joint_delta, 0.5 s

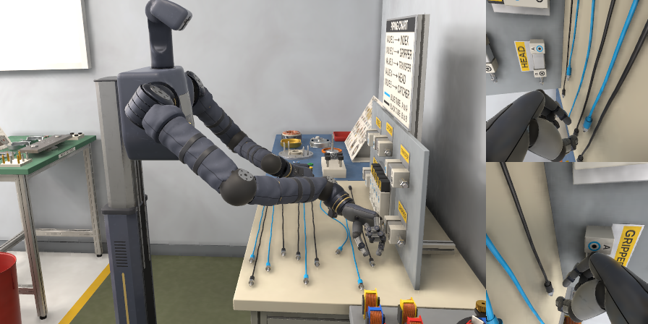R joints 52 23 -72 69 -6 -82 38, 665 -276 37, 6 -76 -64, 100 1 7, 8, tips 15 30 124, 16 63 125, 7 43 74, -10 40 66, -22 39 60. L joints 32 35 -67 108 -18 -104 39, 491 269 39, 5 77 -64, -100 1 -7, 9, tips 14 -30 124, 15 -64 126, 7 -44 74, -10 -40 66, -21 -39 59. Torso joints 771. Base. Camera 473 -1474 604, -12 96 -26, 99 11 -3

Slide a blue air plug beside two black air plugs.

Rt500500500i500500500m500500500r500500500l500500500 L502482496493493490498499t500499500i500499499m500500500r500500500l500500500 B500500500
